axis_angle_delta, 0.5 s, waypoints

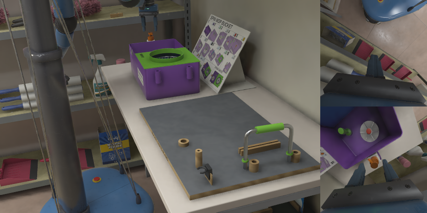R 521 169 1013, 0 0 -100, -70 71 0, 51. L 73 432 671, 0 0 -100, -100 -3 0, 0. Base. Camera -602 -1446 1487, 53 74 -43, 80 -60 -6

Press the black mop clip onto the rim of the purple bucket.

right position: -5.5 -14.5 2.2; rotation: 0.36 -0.50 -0.79 13.5
left position: 0.0 0.0 0.0
base: 0.0 0.0 0.0
